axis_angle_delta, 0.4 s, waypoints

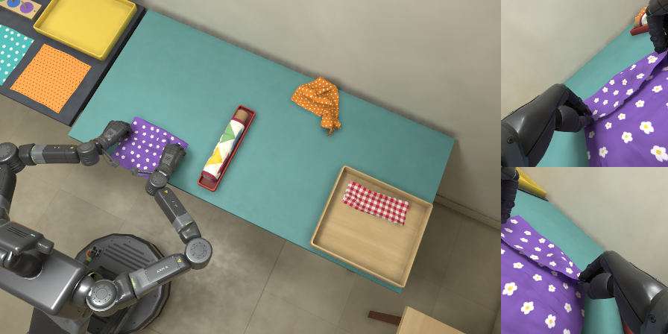R 638 -119 27, 40 6 -91, 90 14 41, 0, tips 15 41 125, 22 51 126, 4 50 125, -13 47 122, -28 49 110. L 631 92 27, 40 -5 -92, -91 11 -40, 0, tips 15 -40 125, 21 -51 126, 4 -47 126, -12 -47 122, -27 -49 110. Base. Camera 291 -616 1626, 25 11 -96, 43 -90 1

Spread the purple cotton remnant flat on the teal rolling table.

right position: -0.6 -0.1 0.0; rotation: -0.11 0.99 0.00 4.8; thumb: 0.0 -0.1 -0.1; index: -0.1 0.2 0.0; middle: 0.0 0.3 0.0; ring: 0.0 0.8 0.0; little: 0.0 0.5 0.0
left position: -0.6 0.1 0.0; rotation: 0.18 0.98 -0.12 4.3; thumb: 0.0 -0.1 -0.1; index: 0.0 -0.1 -0.1; middle: 0.0 -0.6 -0.1; ring: 0.0 -0.5 0.0; little: 0.0 -0.5 0.0
